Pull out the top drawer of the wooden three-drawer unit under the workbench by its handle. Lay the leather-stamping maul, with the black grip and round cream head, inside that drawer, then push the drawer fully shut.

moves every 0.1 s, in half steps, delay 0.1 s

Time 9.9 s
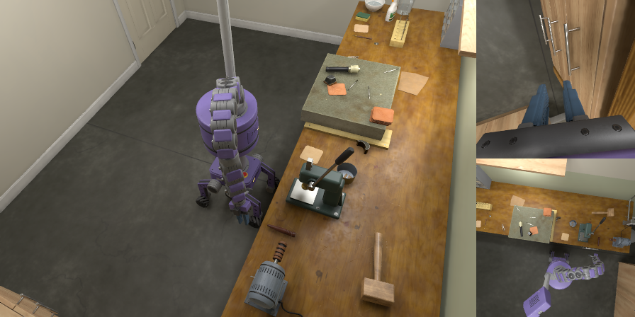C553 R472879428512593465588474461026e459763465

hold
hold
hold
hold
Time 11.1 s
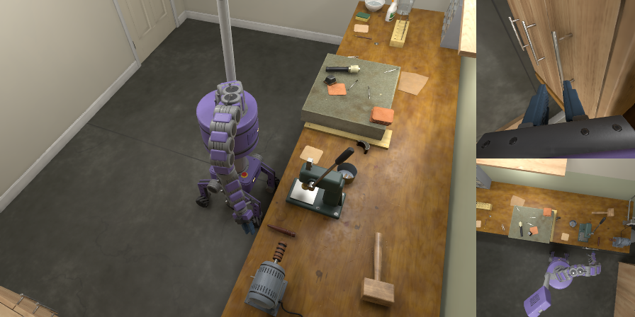C553 R480901423531581450578449465026e453790465

R513512494
hold
hold
hold
R508510491
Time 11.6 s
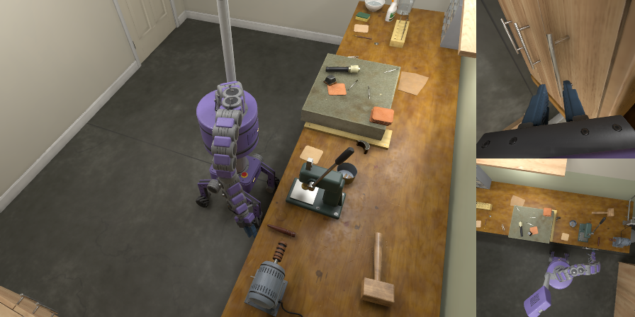C553 R482904421534579449576446465026e455796463

R516524483
R522536475498500501500
R521542471
R523542472
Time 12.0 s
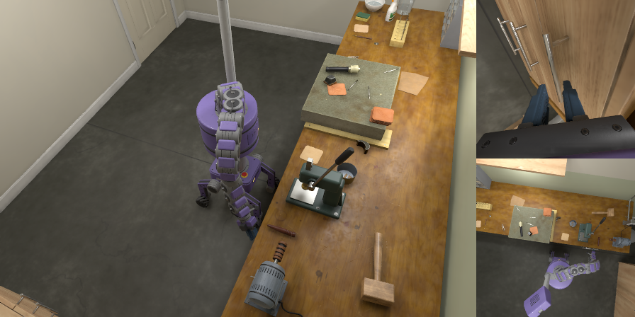C553 R485909417534579449576446465026e460802461

R519536474
R515530481
R512520484
hold
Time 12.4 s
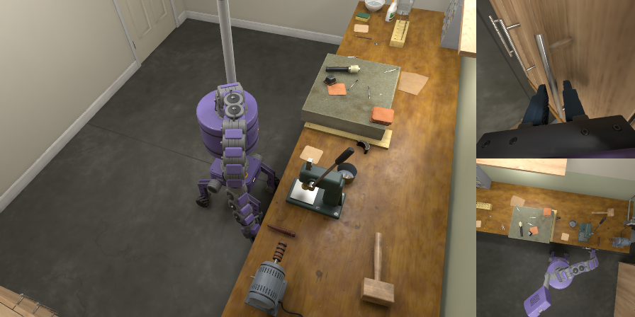C553 R489918411534579449576445466026e466811459

R501502502
hold
R499498502500500500474
hold
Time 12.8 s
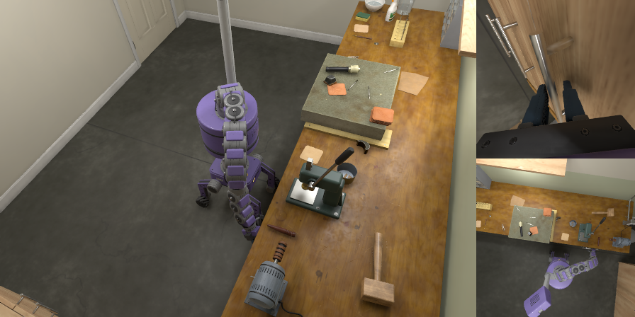C553 R490920410533579449576446466026e467813459

hold
hold
hold
hold
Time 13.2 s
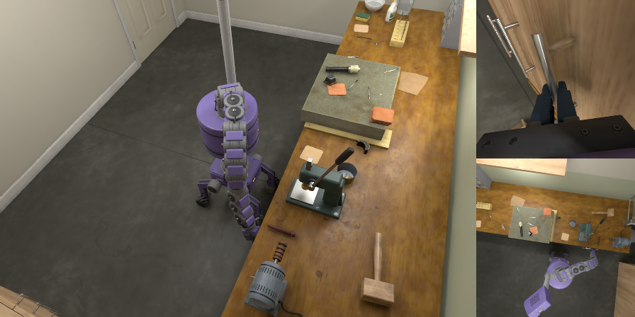C553 R490920410533580449576446465012e467813459

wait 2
R497494503
R484494509
R466494518
R447494526
R431496535
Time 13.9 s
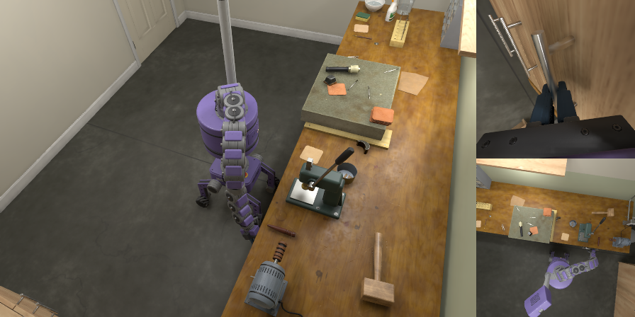C553 R487920412534579449576445465011e464813460

R421496537
R421498537
R417498539
R417498539
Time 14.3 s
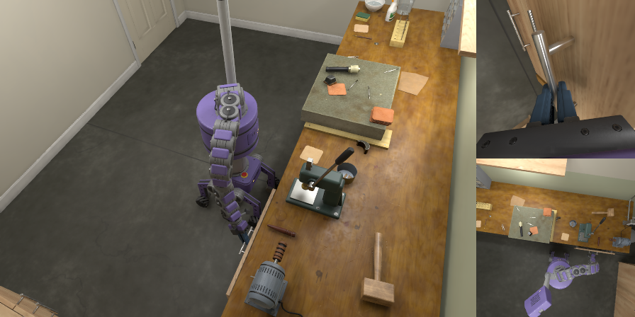C553 R470920419534579449576445465012e449812462

R417498539
R419498538
R419498538
R417500539
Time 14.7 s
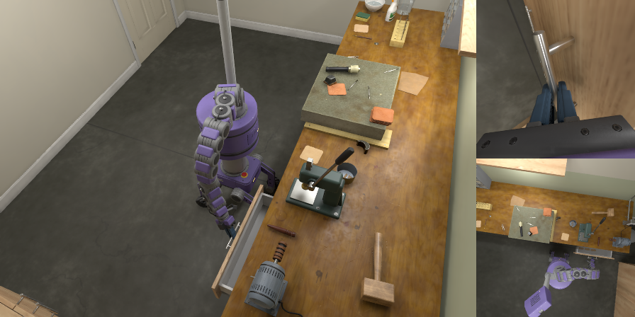C553 R453920427534579449576445465012e432811467

R417500539
R417500539499500502500
R419500538
R427500534
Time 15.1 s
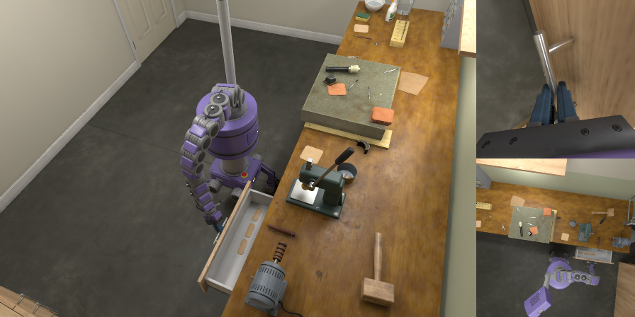C553 R436920435534579449576445465012e415811474

R436500529
R450500523
R461500517
R476500511
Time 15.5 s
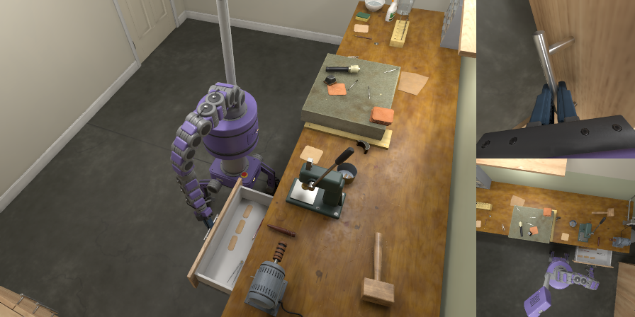C553 R424920440534579449576445465012e402812480

R487500506
hold
hold
R501498502500500500500
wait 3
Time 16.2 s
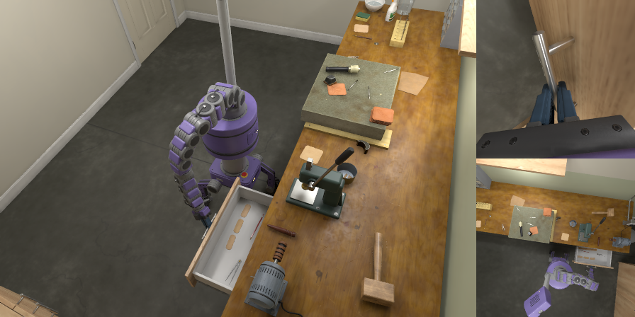C553 R422920441534579449575445465012e400812481

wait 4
R501498502500500500514
hold
hold
hold
R500496500
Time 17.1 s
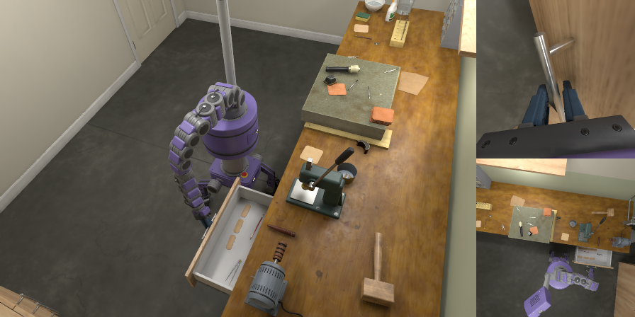C553 R422920441534579449575444465026e400812482

R494486508499500502500
R485470519
R476446532501502502500
R472424548504506499530
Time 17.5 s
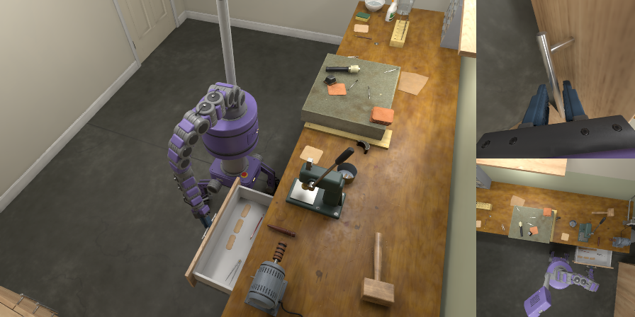C553 R420917443533579448576445465026e398809484

R482404553504508499500
R499390552506508500500
R524384541506502500500
R547388532508496500500
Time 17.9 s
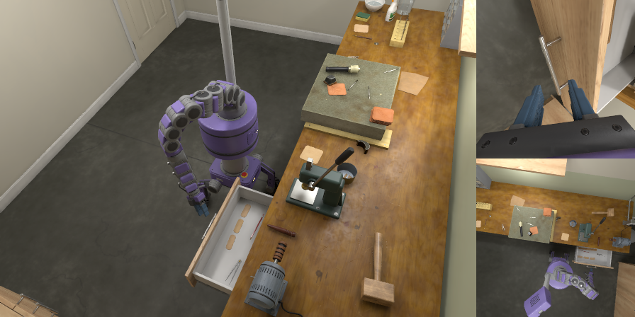C553 R417897453529580448574447459046e388789498

R571394523508490500500
R592398515506486500500
R604408514507482502500
R612416513509478502500e589408462
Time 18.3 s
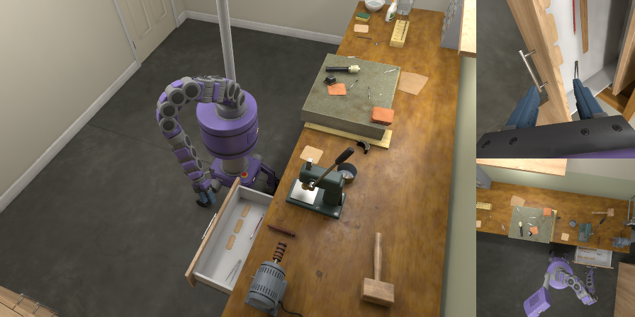C553 R430873458530583453577450461056e393767503

R613418509507476502500e591416476
R612424507505476503500e591424482
R615428510505476503500e591432490
R617430514506474505500e593434496
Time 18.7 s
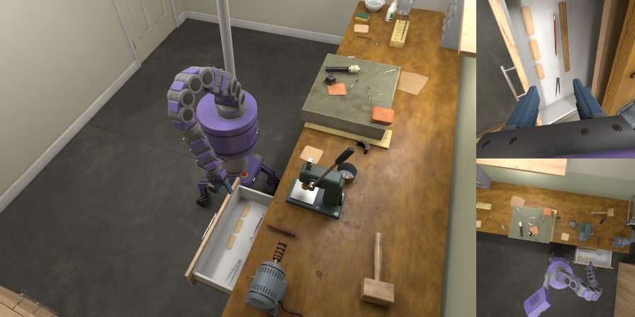C553 R454856461534587463585455471056e416746495

R618434520506474507500e590440503
R617436522504474507500e590444509
R616436533504474507500e590444516
R612438540502474506500
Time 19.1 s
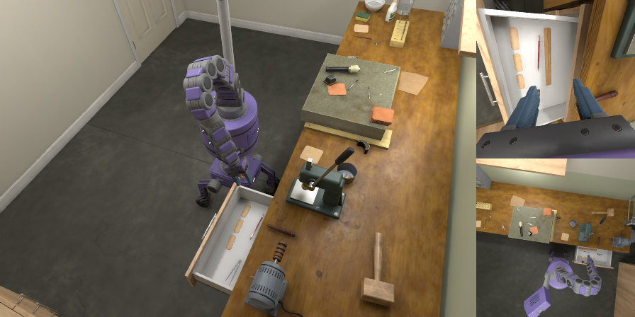C553 R479842465534590473591461486056e439731496

R608440550502474506500
R607444559500472508500
R603446568500472508500
R598450578500472508500
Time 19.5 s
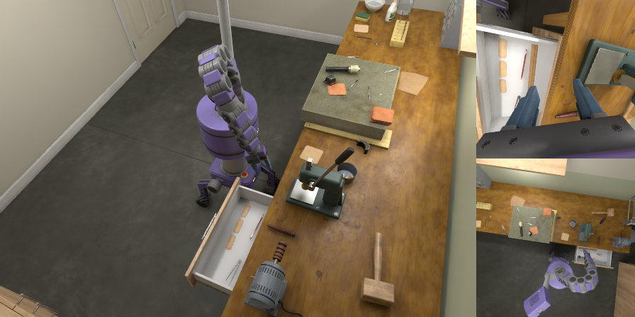C553 R503830476533592480594467504056e459719503

R591452584498470509500
R589456591498470507500
R587460598497470505500
R580462602498468507500
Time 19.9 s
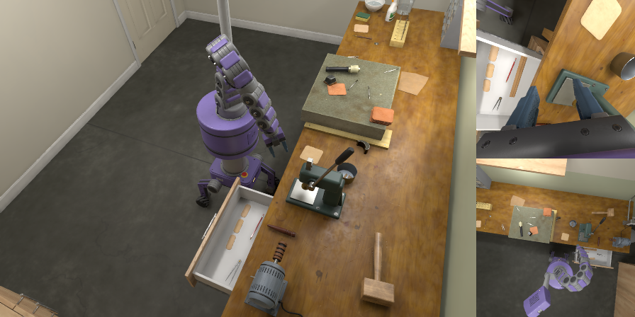C553 R523820494530594486593474525056e477709516

R574466605498466507500
R575468607497466505500
R574472610495466506500
R572474612495466504500
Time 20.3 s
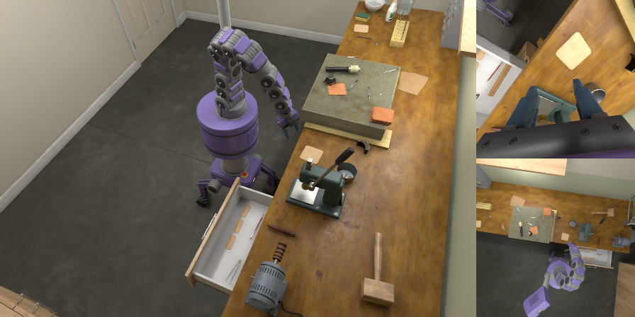C553 R539813517528596490585480548056e490703531

R571476615495466504500e553490562
R568480613495468504500e555494559
R566484614494468502500e556496565
R567484616494468500500e557496569
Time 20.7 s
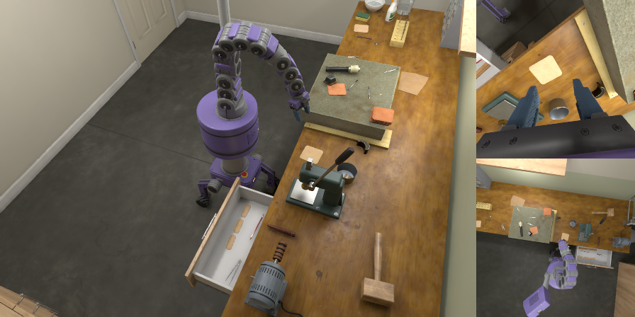C553 R555808541526596492571486569056e502701546

R567484616494470500500e556498571
R564486615496472499500
R564490615496474499500
R566490614495476497500
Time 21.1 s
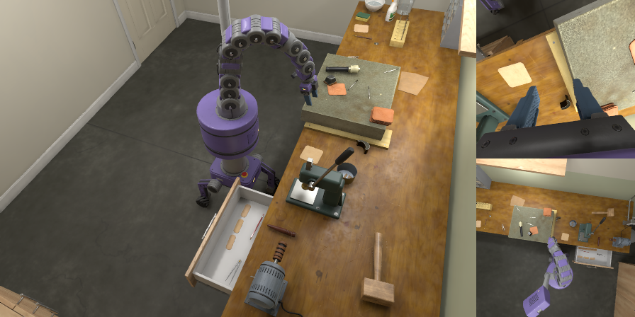C553 R569805566527596493554491584056e514700562

R566492614495478497500
R564492613494480495500
R566494612496482495500
R566494614498484494500
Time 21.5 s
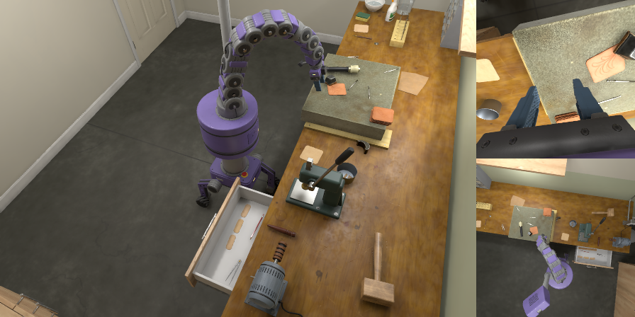C553 R584804591528596494540494592056e526703581

R568498612496484495500e548530580
R566500612496484495500
R566502612498486494500
R567504610498488492500
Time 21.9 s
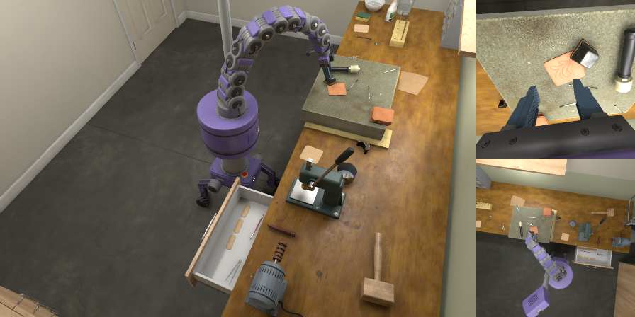C553 R599803617531595495528496596056e537709599

R570504611499490490500
R569510609500490492500
R564516598500492492500
R557522583500494494500
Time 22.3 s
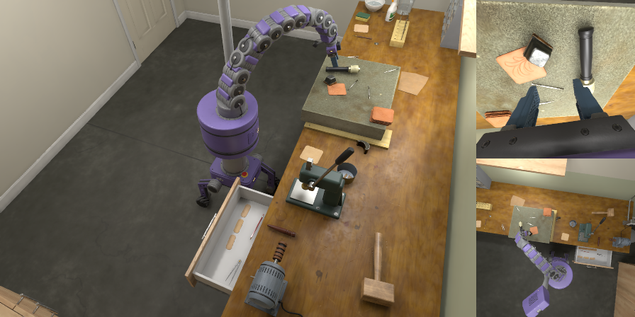C553 R614805641534594496520497598056e546720619

R546522559500496494500
R532524532
R516516512
R505502503503500495500
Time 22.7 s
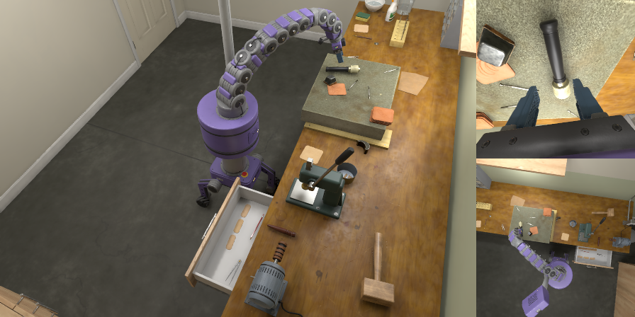C553 R624811655536593496518498598056e552733631

hold
hold
hold
R499496498
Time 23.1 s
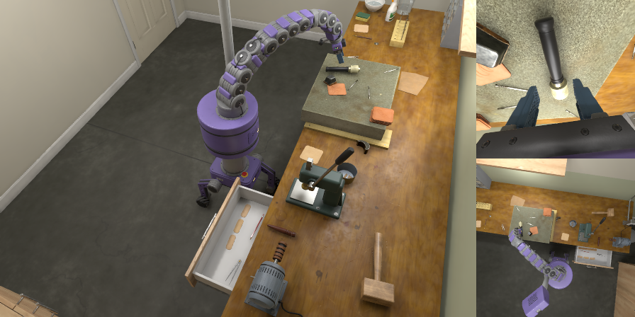C553 R625812656538593497518496598056e552733631

hold
R499496496
R497496497
R497496497
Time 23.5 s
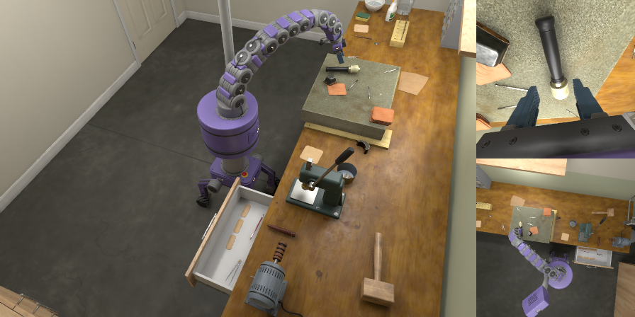C553 R625812655538592497518496598056e552733631

hold
hold
R510512499
R524532497
R534554496
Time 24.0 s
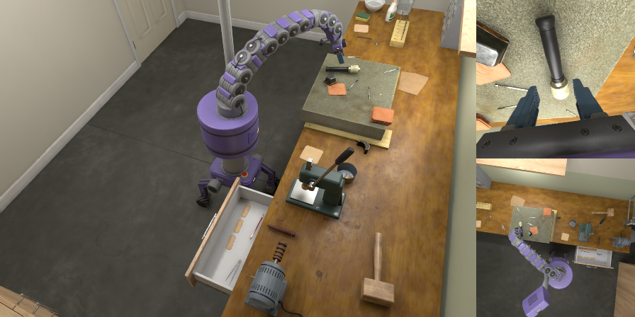C553 R626813655538592497517496598056e553734631

R534566496
R530560497e525576516
R520552496
R513540496
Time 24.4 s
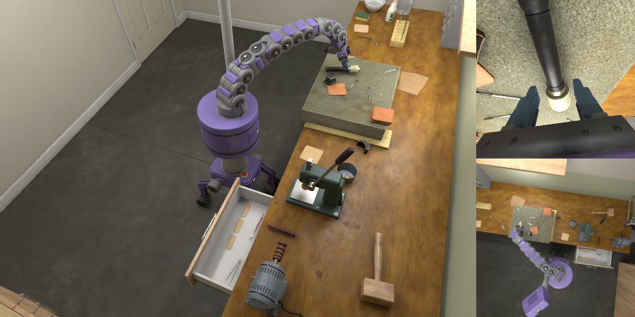C553 R635826655537593497518496598056e560748633

R511530495
R503518497
hold
hold
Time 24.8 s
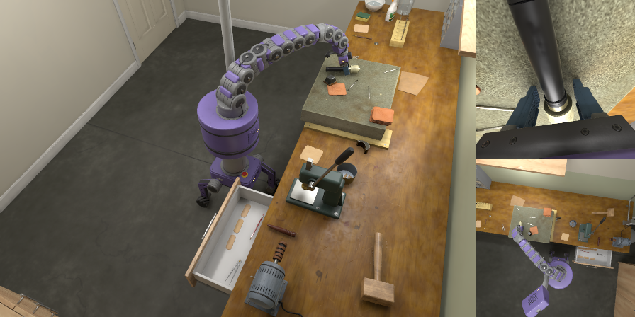C553 R637834655538593497518496598056e562755633

R498494499500500500460
R498496499500500500460
R498496499500500500460
R498496499500500500460
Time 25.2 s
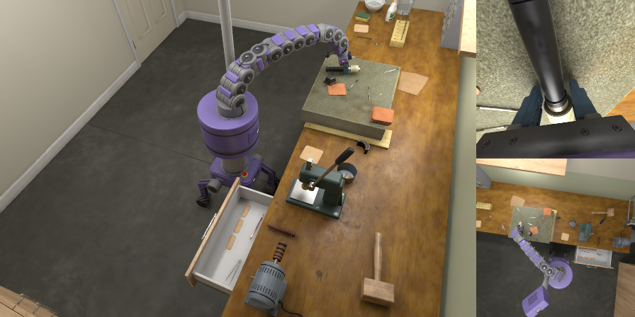C553 R637833655538593497518496598041e562755633

hold
hold
R498494499
R498482499
R498466499
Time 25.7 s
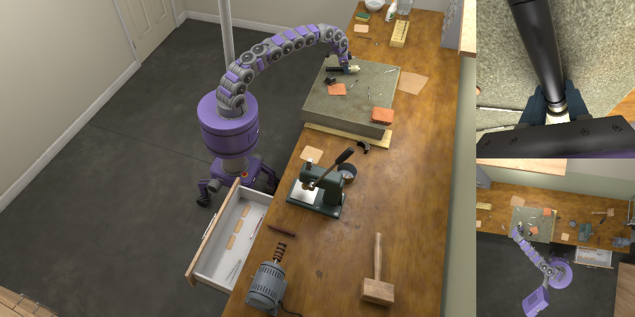C553 R637833655537593497518496598032e562755633

R498446501
R496436501
R496440501
R498450501
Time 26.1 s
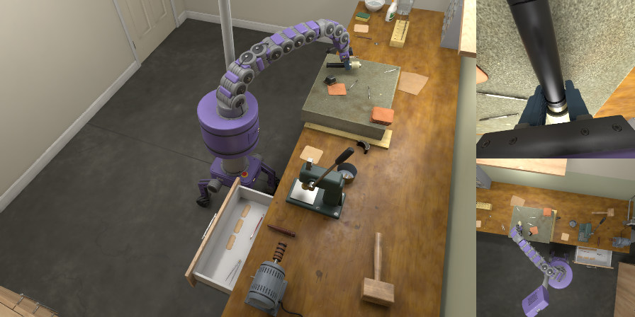C553 R637824655537593497518496598032e561750633

R499470498
R499484498
hold
hold
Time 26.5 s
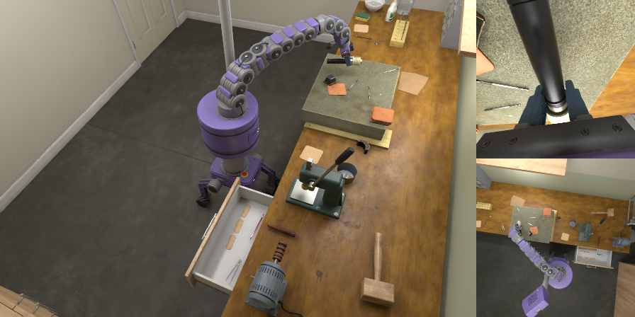C553 R637818654537593497518496598032e561747632

hold
hold
R496492499
hold
R496492499
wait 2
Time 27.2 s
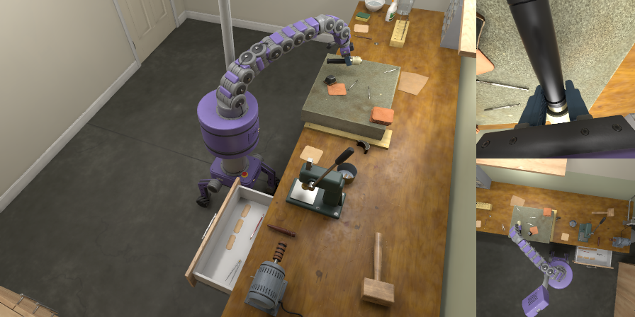C553 R637818655537593497518496598032e561747632

R484482482502502499500
R470472463504504501500
R454458441506504507500
R446452428507506508500
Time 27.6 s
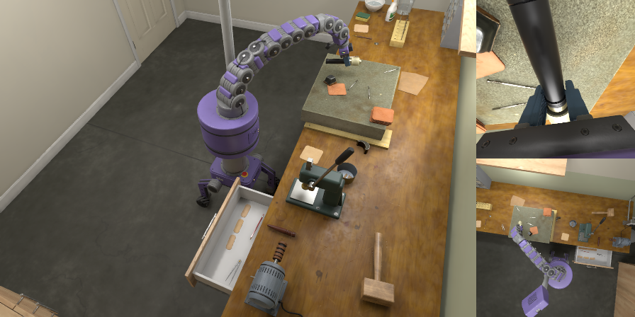C553 R633816650537593498519494598032e559740628

R436450415507508510500
R428450410509508510500
R423452406509508510500
R418456403509510510500
